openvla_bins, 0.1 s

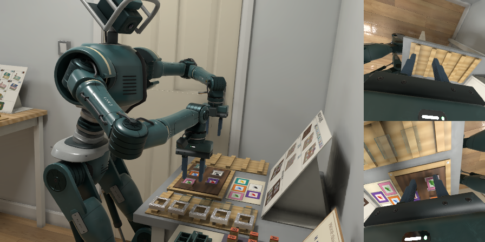R 35 179 1150, -5 97 23, -95 -12 27, 43. L 133 48 1523, -6 97 23, 95 12 -27, 43. Base. Camera 1282, 6 -97 -22

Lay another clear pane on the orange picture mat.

124 133 111 128 128 128 100 128 128 128 128 128 128 100 128 128 128
